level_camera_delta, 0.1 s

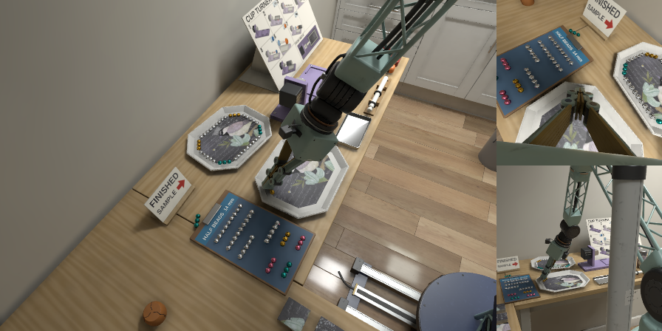R 20 718 476, -47 88 -12, -26 0 97, 0. Camera 756, -5 80 60, 100 6 0

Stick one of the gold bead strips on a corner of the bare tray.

R498482499500499500520
